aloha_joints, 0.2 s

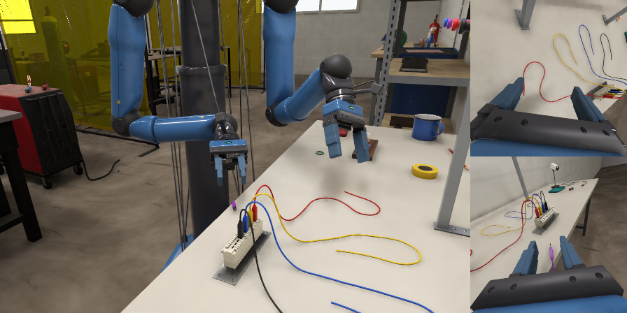R joints -57 -18 115 -70 -73 -103, 420 -56 64, 94 -20 -29, -21 -98 0, 44. L joints 5 -3 133 11 -93 -161, 498 206 115, 60 -15 -79, 22 -91 34, 94. Torso joints 637. Camera 1099 -254 404, -89 27 -38, 30 95 -2
[0.080, -0.054, 2.315, 0.195, -1.621, -2.804, 1.00, -1.003, -0.313, 2.009, -1.224, -1.274, -1.804, 0.47, 0.637]

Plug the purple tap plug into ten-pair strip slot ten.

[0.080, -0.054, 2.314, 0.195, -1.621, -2.804, 1.00, -0.966, -0.299, 1.929, -1.255, -1.215, -1.744, 0.28, 0.637]
